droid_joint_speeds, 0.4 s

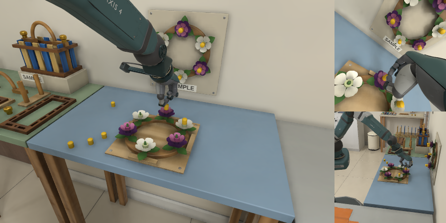R joints 32 26 100 17 0, 584 -306 71, 0 0 -100, 85 -52 0, 0, tips 18 36 106, 20 52 107, 6 43 73. Torso joints 487. Base. Camera -1 -280 407, 85 -4 -52, -4 -100 2

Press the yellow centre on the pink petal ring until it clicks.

[0.00, 0.05, 0.01, -0.06, 0.00, 0.99, 0.000, 0.007, 0.002, -0.001, 0.000, 0.002, 0.000, 0.002, 0.001, 0.000, 0.000, 0.000, 0.000]
